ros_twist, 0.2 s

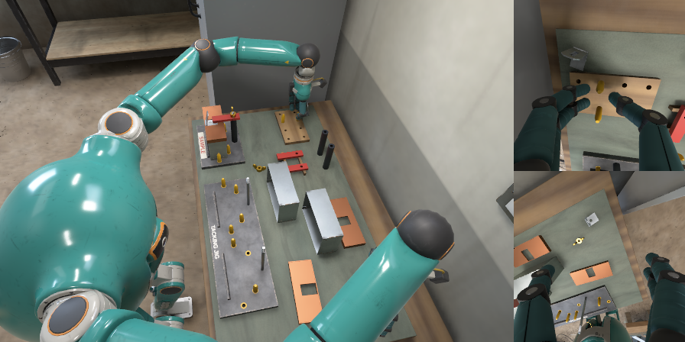R 613 -206 198, 0 0 -100, -27 -96 0, 126, tips 0 -75 146, 12 74 147, -12 74 147. L 593 460 68, -1 9 -100, 9 -99 -9, 26, tips 0 22 146, 12 -21 147, -12 -21 147. Base. Camera 350 -397 854, 8 61 -79, 99 -11 1

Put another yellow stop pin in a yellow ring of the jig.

right_twist: {linear: {x: 0.000, y: 0.000, z: 0.000}, angular: {x: 0.00, y: 0.00, z: 0.00}}
right_gripper: {position: 0.126}
right_thumb: {thumb_x: 0.000, thumb_y: 0.000, thumb_z: 0.000}
right_index: {index_x: 0.000, index_y: 0.000, index_z: 0.000}
right_middle: {middle_x: 0.000, middle_y: 0.000, middle_z: 0.000}
left_twist: {linear: {x: 0.006, y: -0.005, z: -0.075}, angular: {x: 0.00, y: 0.00, z: 0.00}}
left_gripper: {position: 0.016}
left_thumb: {thumb_x: 0.000, thumb_y: -0.018, thumb_z: 0.000}
left_index: {index_x: 0.000, index_y: 0.012, index_z: 0.000}
left_middle: {middle_x: 0.000, middle_y: 0.013, middle_z: 0.000}
cmd_vel: {linear: {x: 0.000, y: 0.000}, angular: {z: 0.00}}
